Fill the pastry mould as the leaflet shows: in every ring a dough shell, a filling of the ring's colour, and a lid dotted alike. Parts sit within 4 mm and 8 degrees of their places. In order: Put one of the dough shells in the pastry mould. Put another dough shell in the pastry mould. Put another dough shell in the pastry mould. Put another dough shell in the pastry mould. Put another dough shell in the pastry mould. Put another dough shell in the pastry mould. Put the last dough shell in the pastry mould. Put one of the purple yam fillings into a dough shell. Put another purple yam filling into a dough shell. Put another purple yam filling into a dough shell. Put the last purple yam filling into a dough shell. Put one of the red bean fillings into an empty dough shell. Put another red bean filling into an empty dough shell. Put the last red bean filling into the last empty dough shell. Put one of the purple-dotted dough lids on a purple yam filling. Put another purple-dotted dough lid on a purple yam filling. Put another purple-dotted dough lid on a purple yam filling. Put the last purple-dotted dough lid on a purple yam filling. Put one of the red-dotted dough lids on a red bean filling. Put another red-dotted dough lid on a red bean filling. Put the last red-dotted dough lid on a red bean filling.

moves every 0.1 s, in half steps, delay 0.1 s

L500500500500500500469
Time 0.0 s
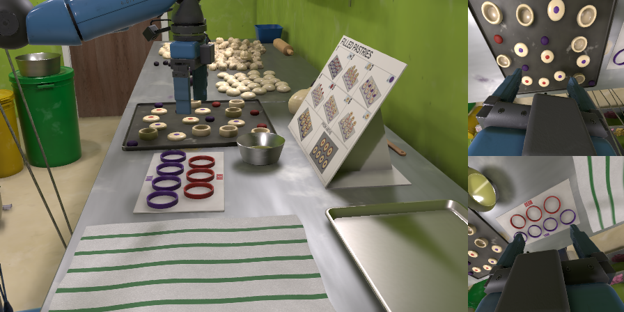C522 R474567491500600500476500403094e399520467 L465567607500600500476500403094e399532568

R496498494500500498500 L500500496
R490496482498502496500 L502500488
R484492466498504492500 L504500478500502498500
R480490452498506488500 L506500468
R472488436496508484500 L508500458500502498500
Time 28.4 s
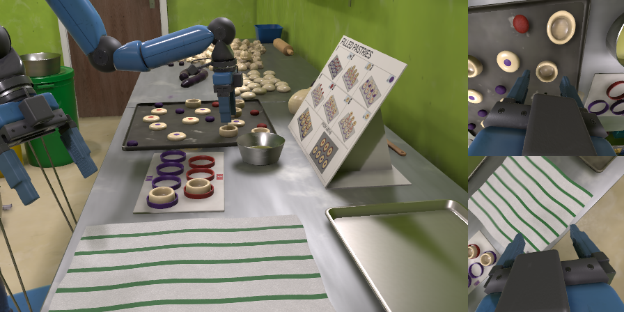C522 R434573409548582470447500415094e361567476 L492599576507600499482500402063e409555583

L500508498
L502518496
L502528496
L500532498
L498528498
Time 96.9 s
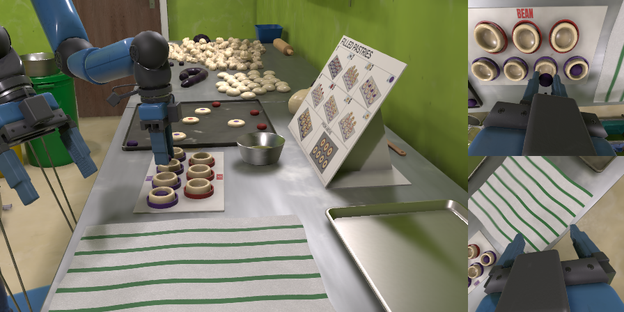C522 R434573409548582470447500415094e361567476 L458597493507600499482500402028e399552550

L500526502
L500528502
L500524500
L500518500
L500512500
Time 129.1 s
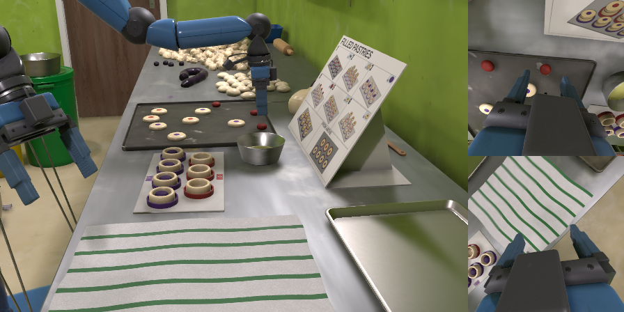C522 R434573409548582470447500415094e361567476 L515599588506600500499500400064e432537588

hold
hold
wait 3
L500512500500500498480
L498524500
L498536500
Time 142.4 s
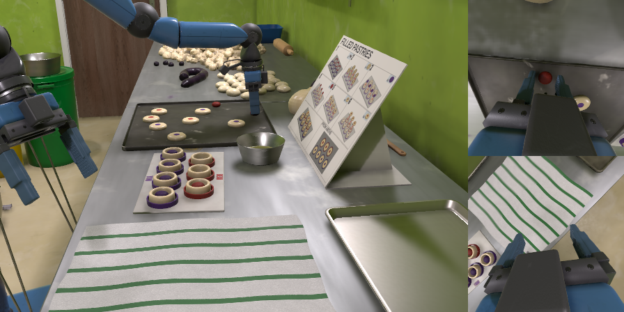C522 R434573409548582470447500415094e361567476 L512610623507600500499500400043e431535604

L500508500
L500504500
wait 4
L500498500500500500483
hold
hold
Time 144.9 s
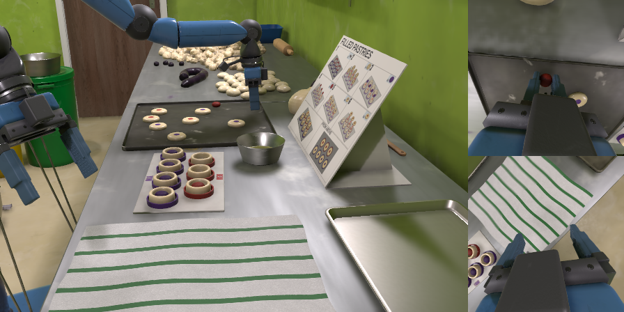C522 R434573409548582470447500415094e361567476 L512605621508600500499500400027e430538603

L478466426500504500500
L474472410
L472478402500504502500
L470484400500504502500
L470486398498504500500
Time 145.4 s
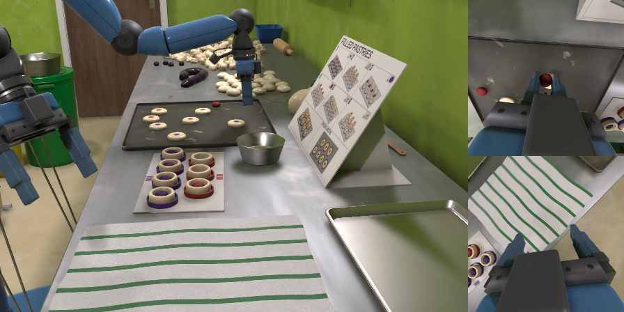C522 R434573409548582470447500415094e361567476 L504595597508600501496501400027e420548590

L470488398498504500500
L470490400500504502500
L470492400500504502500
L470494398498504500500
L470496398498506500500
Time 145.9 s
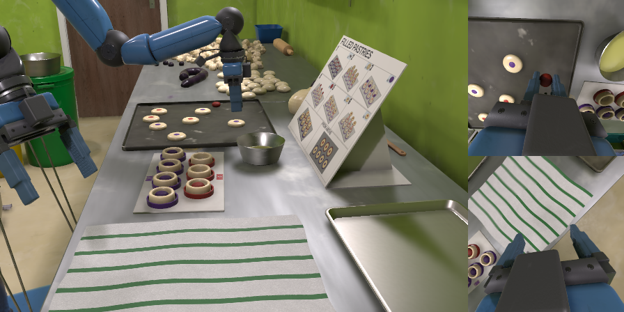C522 R434573409548582470447500415094e361567476 L496593569508600500492501400027e413552579

L470496400
L470496400500504500500
L472498398500504500500
L470500398498504500500
L470502400498504500500
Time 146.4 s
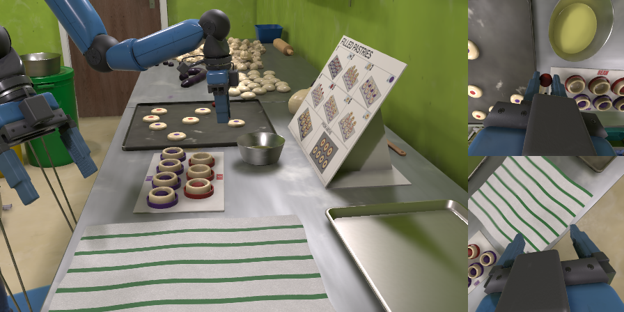C522 R434573409548582470447500415094e361567476 L487592541508600500488501401027e410553568

L470504400500506500500
L472504400
L474506408498504502500
L476508420498504502500
L480510434
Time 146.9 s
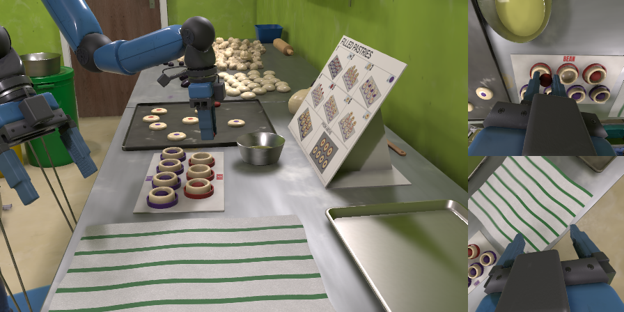C522 R434573409548582470447500415094e361567476 L479594514507600499484500401027e409549557

L484510448500502500500
L490510464
L494510478
L496508488498502500500
L498504496
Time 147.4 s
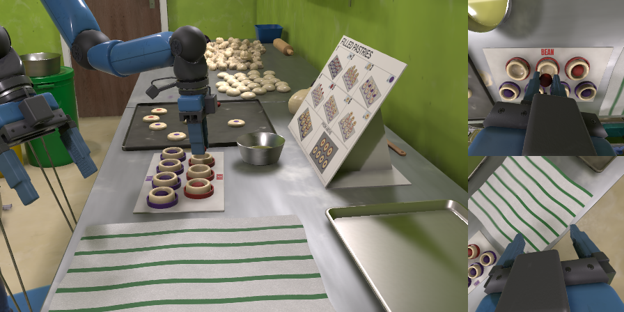C522 R434573409548582470447500415094e361567476 L476597503507600499482501402027e409547552

hold
L500500500
hold
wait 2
L498508500
L498516500500500498500
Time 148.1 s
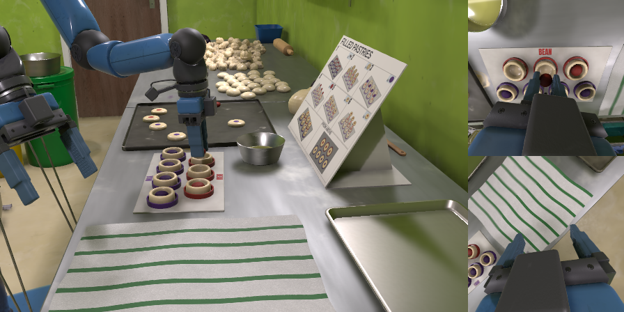C522 R434573409548582470447500415094e361567476 L476597503507600499482500402027e409548552

L500524500
L500530500
L500526500
L498518500
L500510500
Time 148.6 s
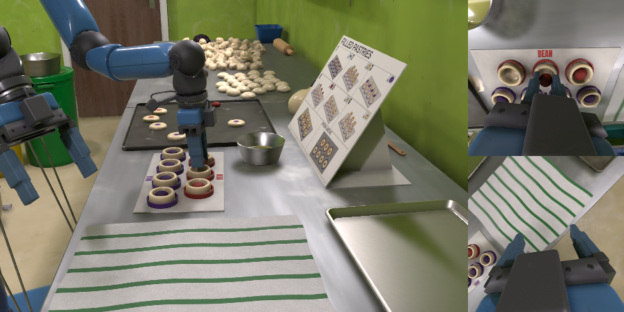C522 R434573409548582470447500415094e361567476 L476604503508600499482500402027e408548553

L500508502
hold
L500500500
hold
hold
L500498500500500500537
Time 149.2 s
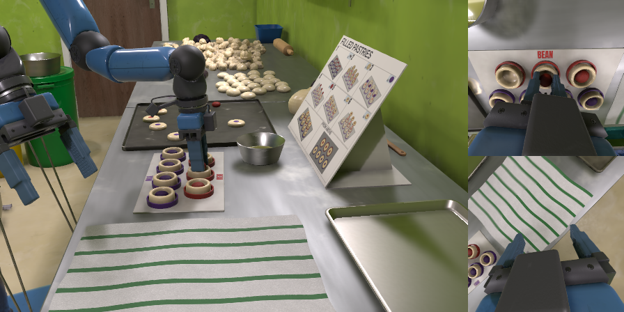C522 R434573409548582470447500415094e361567476 L476605503508600499482500402027e408548553

hold
hold
hold
hold
hold
hold
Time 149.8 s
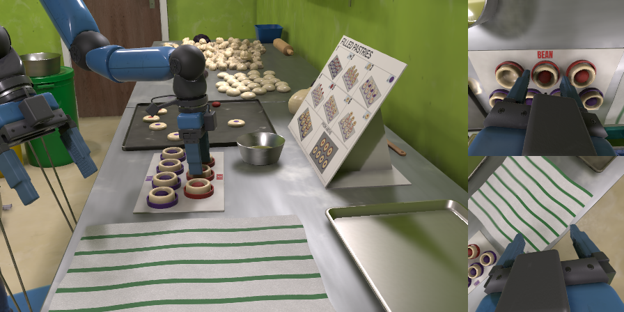C522 R434573409548582470447500415094e361567476 L476605503508600499482500402064e408548553

hold
hold
L500492500
L498482502
L494470508
L486464520
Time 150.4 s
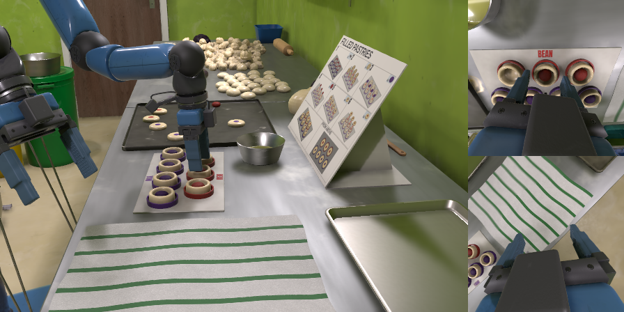C522 R434573409548582470447500415094e361567476 L475602503508600499482500402064e408549553

L476468536
L466476552
L458484564
L454492568500500502500
L456498566
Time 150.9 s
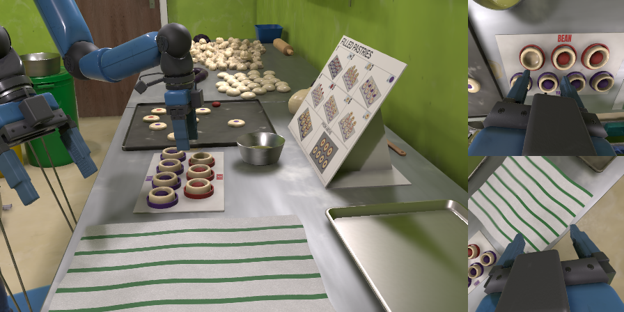C522 R434573409548582470447500415094e361567476 L467596516508600498482500402064e401555561

L460504560
L468508550
L474510538502500502500
L482512526
L490514516
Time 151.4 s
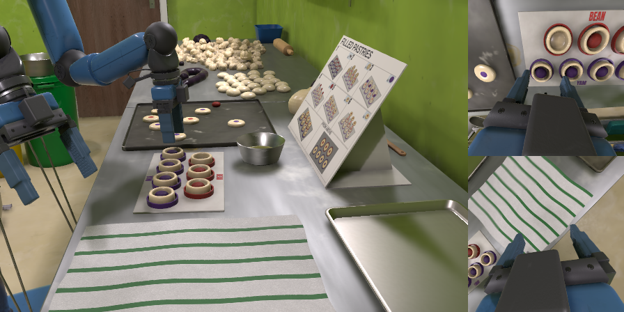C522 R434573409548582470447500415094e361567476 L458597530507600499482500402064e389562572

L496510508
L498506504
hold
hold
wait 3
L500492508
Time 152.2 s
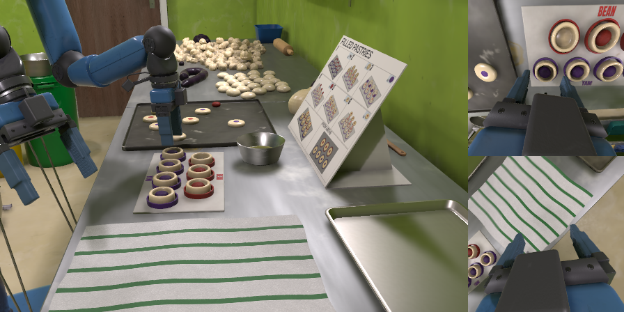C522 R434573409548582470447500415094e361567476 L457599532507600499482500402064e388563573

L504486518500500498500
L508484536
L510484554498500498500
L512486570498500498500
L516488584500500498500
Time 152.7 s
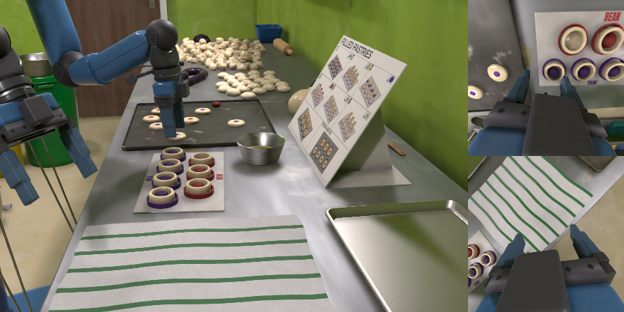C522 R434573409548582470447500415094e361567476 L459596539508600498482500402064e387564575

L520488596
L520490602
L518494604
L518496604
L520496604502500498500
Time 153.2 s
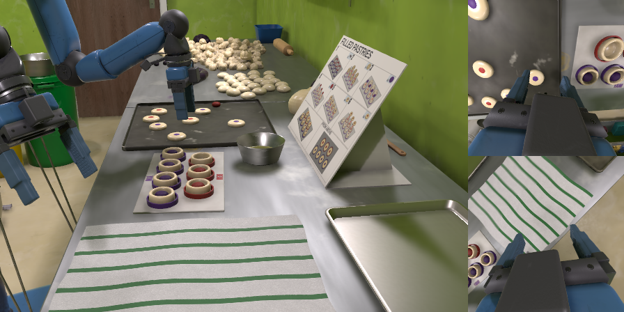C522 R434573409548582470447500415094e361567476 L464593566509600497482499402064e386564582

L522498606
L522500606
L520500604
L520500604
L520502606
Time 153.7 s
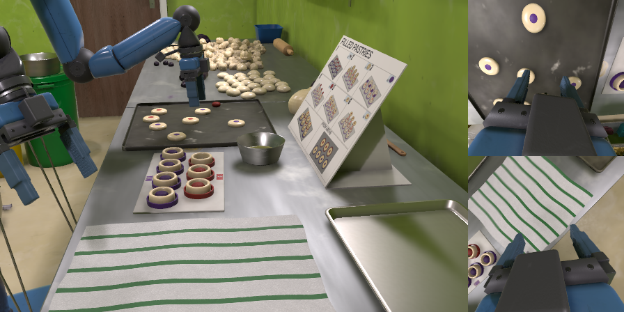C522 R434573409548582470447500415094e361567476 L471593597510599498482500402064e392563591

L520502606
L520504606
L522506604
L522508602500498502500
L520510594
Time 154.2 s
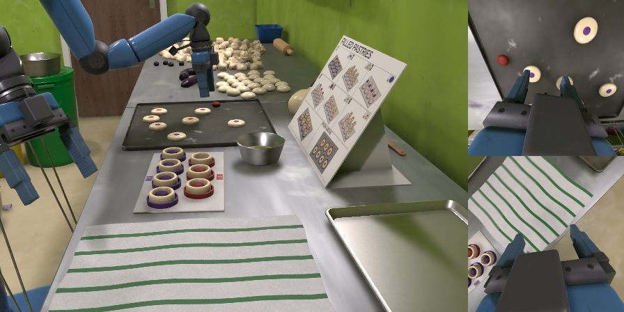C522 R434573409548582470447500415094e361567476 L476594627509600498482499402064e401558602

L516510584502500500500
L512510570502500500500
L510512554502500502500
L506512536
L504512522
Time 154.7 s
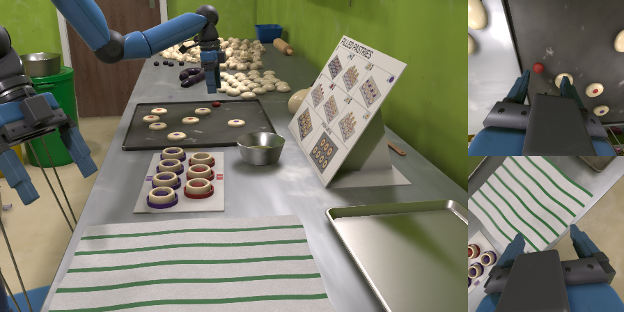C522 R434572409548582470447500415094e361567476 L480597646507600498482499402064e407553611

L502508512
L502504504502500502500
L500504500
L500502500500500500500
hold
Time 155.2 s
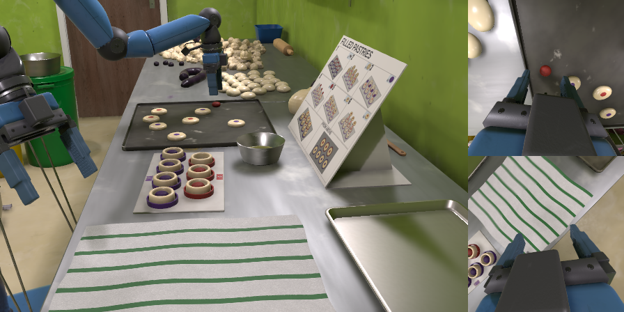C522 R434573409548582470447500415094e361567476 L481599649507600499482500402064e407553611

hold
hold
L500510500500500500480
L498522500
L498534500
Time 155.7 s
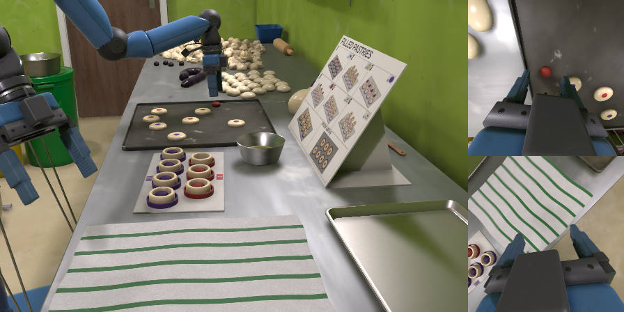C522 R434573409548582470447500415094e361567476 L481602649507600498482500402064e407553611

L500542500
L500536500
L500524500
L500514500
L500508500
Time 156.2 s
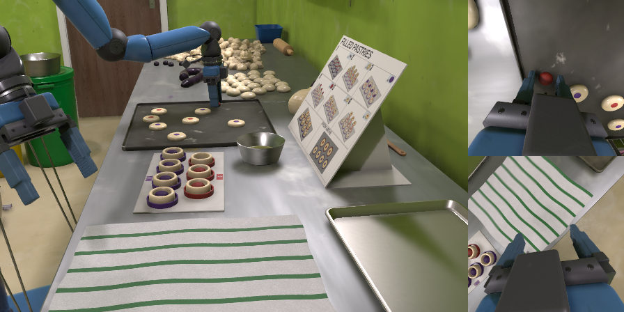C522 R434573409548582470447500415094e361567476 L481610649507600498482500402044e407553611

hold
hold
hold
L500500500502500500483
hold
hold
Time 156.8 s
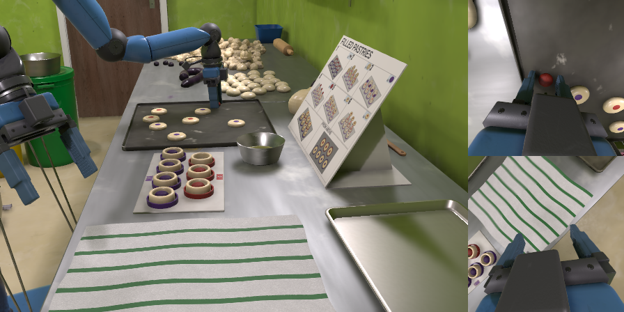C522 R434573409548582470447500415094e361567476 L481611649507600499482501402044e407553611

hold
hold
hold
L500498500
L500496500
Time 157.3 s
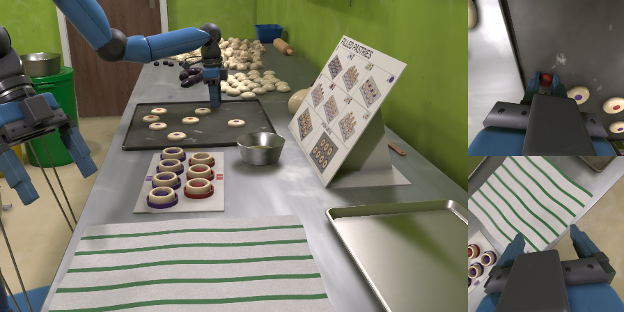C522 R434573409548582470447500415094e361567476 L481611649507600499482501402027e406553611

L500496500
L500496500
L500494500
L500494500
L498496500
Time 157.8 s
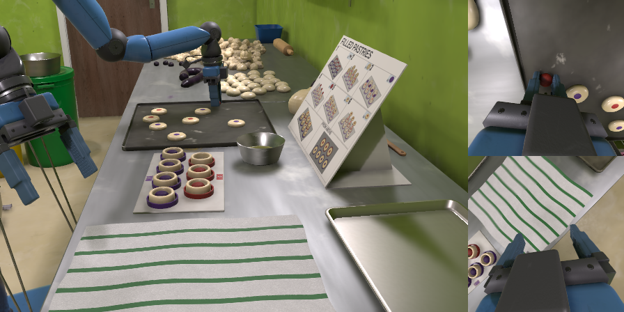C522 R434573409548582470447500415094e361567476 L481610649507600499482501402027e407553611

hold
hold
L500488500
L500474496
L498464482
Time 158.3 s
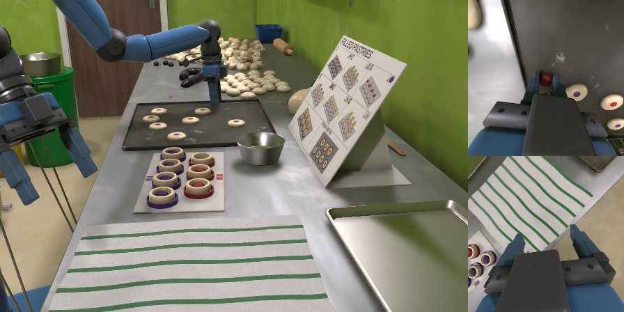C522 R434573409548582470447500415094e361567476 L480607648507600499482501402027e406553610

L498462464
L498462440
L498468420
L498474406
L496478398
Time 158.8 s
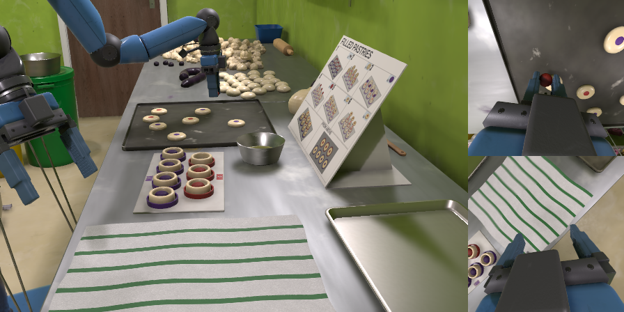C522 R434573409548582470447500415094e361567476 L480597630507600500482501402027e403557602

L496482396
L496486396
L496488394
L496490394
L496492394
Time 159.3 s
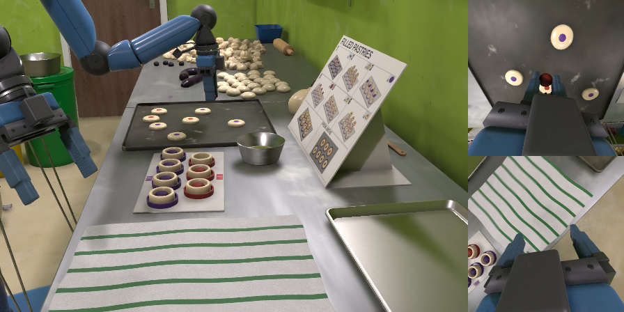C522 R434573409548582470447500415094e361567476 L478593601507600500482501402027e399560592

L498492394
L496496394
L496498394
L496498394
L495498392
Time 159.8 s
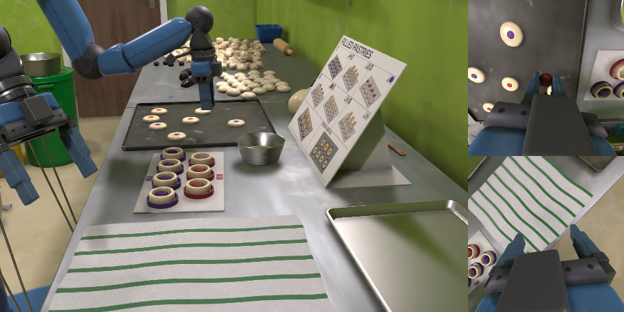C522 R434573409548582470447500415094e361567476 L477592575507600500482501402027e398561584

L498500394
L498500394
L496502394
L496506396
L498506404
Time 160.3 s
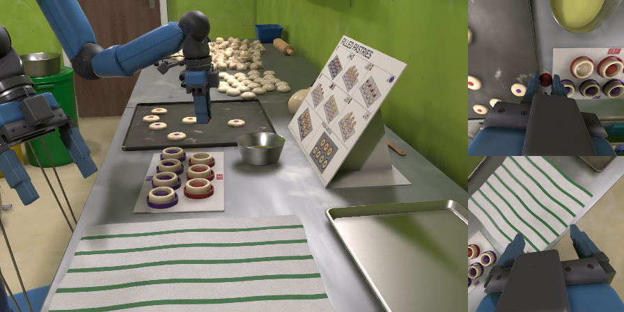C522 R434573409548582470447500415094e361567476 L476593545507600500482501402027e401559574

L498508416
L498510430
L498510444
L498510462
L498510476498500500500
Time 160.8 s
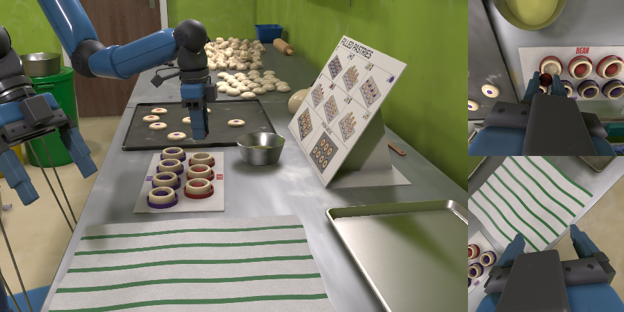C522 R434573409548582470447500415094e361567476 L475595525507600500482501402027e404555565

L500506488
L500504496
hold
L500502500
hold
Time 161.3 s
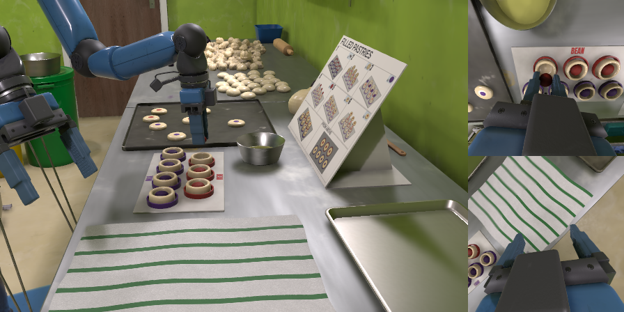C522 R434573409548582470447500415094e361567476 L475597522507600499482500402027e404554563

hold
hold
L500506500
L500516500
L500524502
L498528502
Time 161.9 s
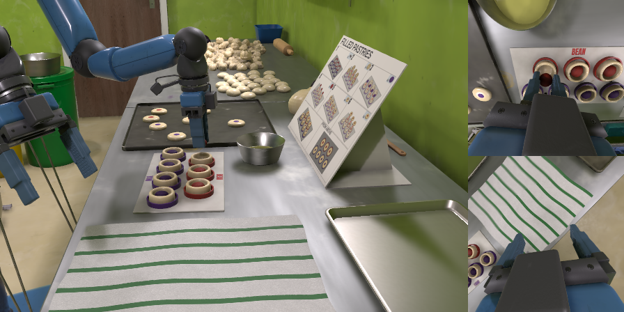C522 R434573409548582470447500415094e361567476 L475600522507600499482500402027e404555564

L500524500
L500518500
L500510500
L498506500
L500504500
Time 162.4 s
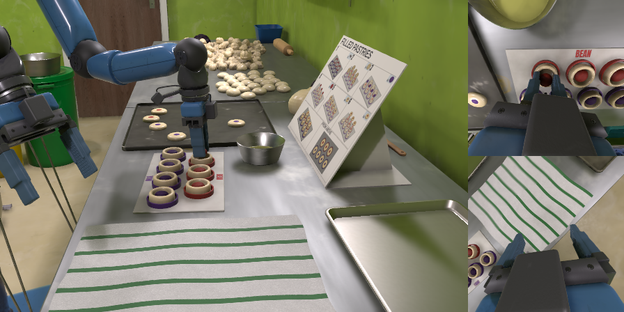C522 R434573409548582470447500415094e361567476 L475605522507600499482500402027e403555564

hold
hold
hold
L500498500500500500538
hold
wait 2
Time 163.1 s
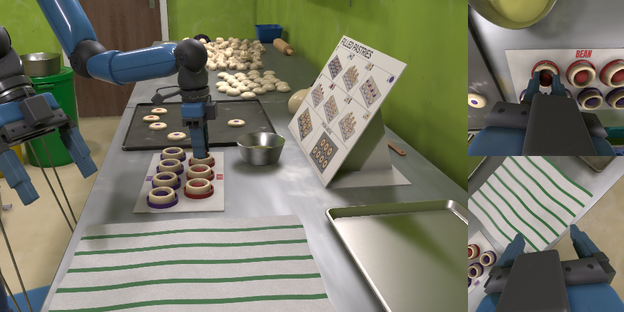C522 R434573409548582470447500415094e361567476 L475605522507600499482500402028e403555564

hold
hold
hold
hold
L498494500
L498484500500500498500
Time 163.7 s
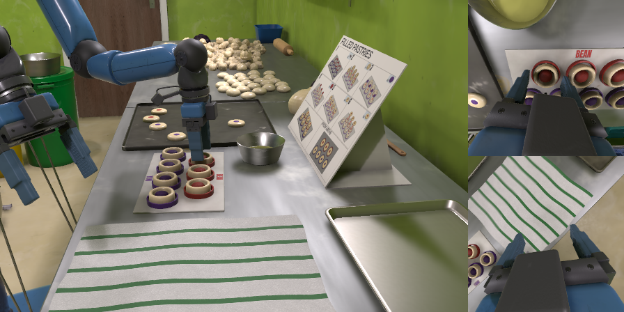C522 R434573409548582470447500415094e361567476 L475605522507600499482500402065e403555564

L496472508
L492462522500500498500
L484462540498500496500
L474470560
L468478576
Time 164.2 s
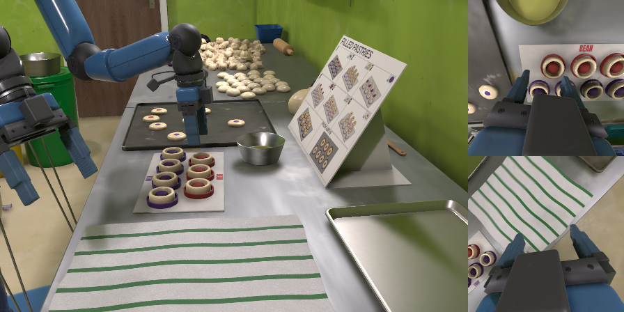C522 R434573409548582470447500415094e361567476 L473597529510600498482500402065e400557567

L464484588
L460490592502500500500
L460496594
L462504590
L466508582
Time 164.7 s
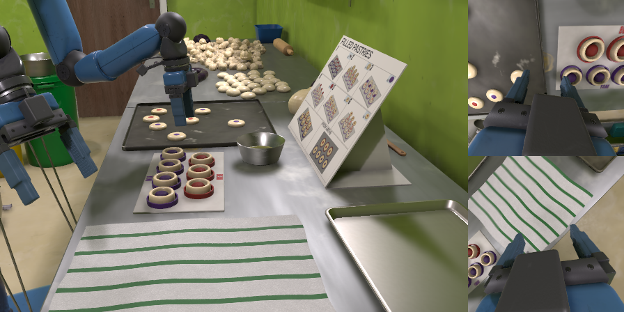C522 R434573409548582470447500415094e361567476 L462594556510599498482500402065e385565580

L470512568502500502500
L476516554
L482518540500500504500
L488516524
L494514512502500502500
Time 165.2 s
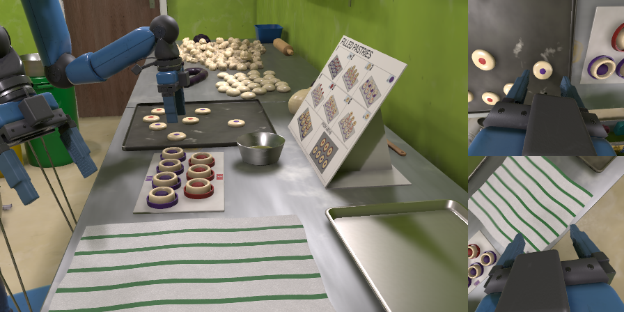C522 R434573409548582470447500415094e361567476 L456598569508600498482499402065e377566585

L498510506
hold
hold
L500500500
hold
hold
L500500500
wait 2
L500510500500500502500
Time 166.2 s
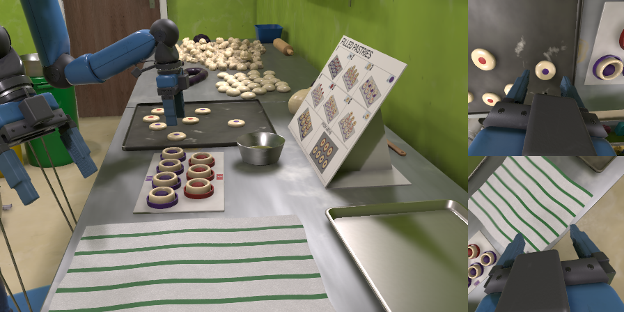C522 R434573409548582470447500415094e361567476 L456599570508600499482500402065e377566585

L500524500
L500538500
L498544500
L498536500
L500526500
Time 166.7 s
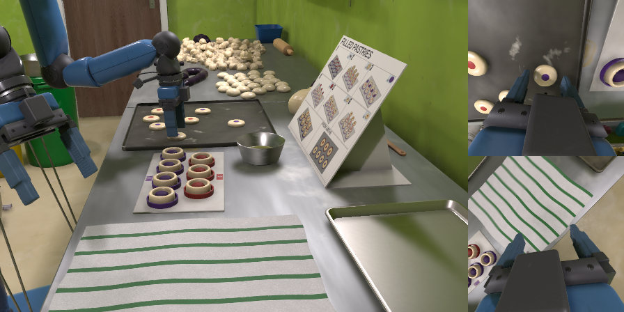C522 R434573409548582470447500415094e361567476 L456609570506600499482500402065e375567585

L500516500
L500508500
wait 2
L500500500
hold
L500500500500500500483
hold
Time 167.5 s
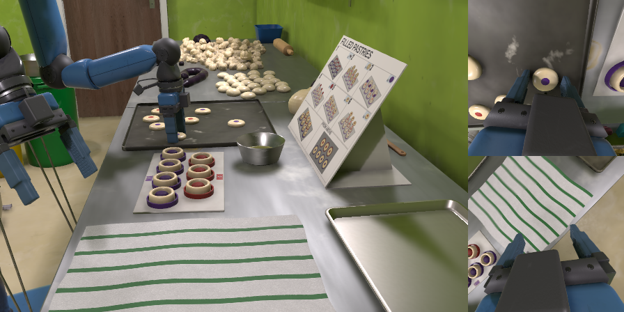C522 R434573409548582470447500415094e361567476 L456611570507600499482500402065e374567585

hold
hold
hold
L500498500
L500496500
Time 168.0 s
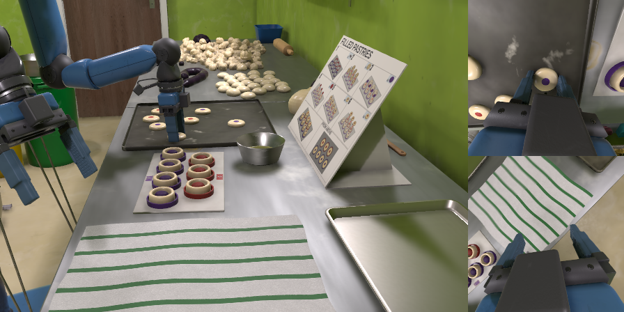C522 R434573409548582470447500415094e361567476 L456611570507600499482500402049e374567585

L500496500
L500494500
L500494500
L500494500
L500494500
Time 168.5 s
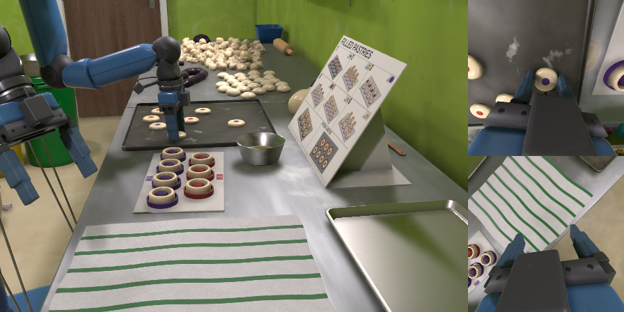C522 R434573409548582470447500415094e361567476 L456610570507600499482500402048e375567585

hold
hold
L500488500
L500476498
L500466484
